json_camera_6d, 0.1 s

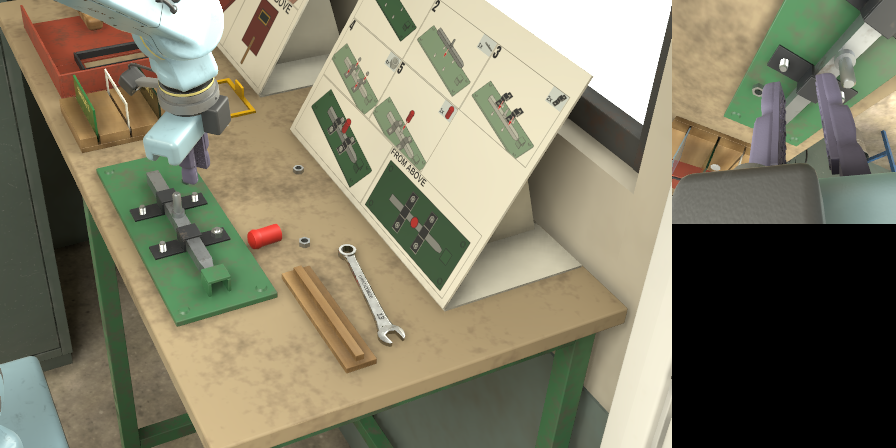R -165 -76 1209, 4 73 68, -37 64 -67, 20. Camera 1667, 2 -80 -60
{"arm": {"position": [-0.165, -0.076, 1.209], "rotation": [0.929, 0.225, -0.293, -0.367, 0.640, -0.675], "gripper": 0.020}}

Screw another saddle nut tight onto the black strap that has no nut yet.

{"arm": {"position": [-0.172, -0.084, 1.219], "rotation": [0.999, -0.036, -0.008, 0.019, 0.675, -0.738], "gripper": 0.020}}
